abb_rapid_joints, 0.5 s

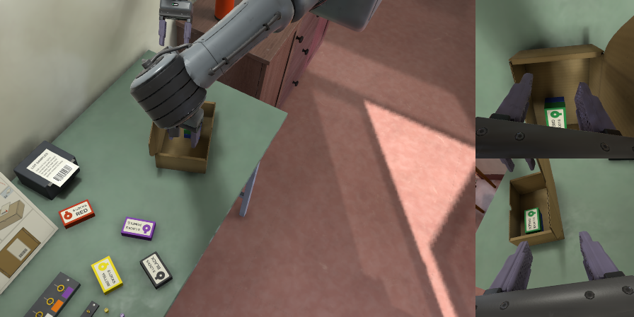R joints 83 8 -127 76 -13 33 -118, 426 115 991, -34 66 -67, 91 40 -7, 64. L joints 48 77 -97 123 -51 -32 44, 233 353 911, 0 0 -100, 99 15 0, 58. Torso joints 583. Base. Camera -156 937 1830, 20 -54 -82, -87 -49 11
T_ROB_R: MoveAbsJ [83.1,7.9,-126.9,76.4,-13.0,33.5,-118.1], vmax, fine, tool0;
T_ROB_R: g_MoveTo 64.4;
T_ROB_L: MoveAbsJ [48.4,77.0,-97.2,123.5,-51.4,-32.1,44.0], vmax, fine, tool0;
T_ROB_L: g_MoveTo 58.1;
Set_torso [583.1];
Set_base [0.0,0.0,0.0];

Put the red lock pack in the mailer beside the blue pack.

T_ROB_R: MoveAbsJ [83.1,7.8,-126.9,76.3,-13.1,33.5,-118.1], vmax, fine, tool0;
T_ROB_L: MoveAbsJ [43.8,92.7,-98.1,117.2,-38.5,-20.1,11.3], vmax, fine, tool0;
Set_base [0.1,-0.2,0.0];
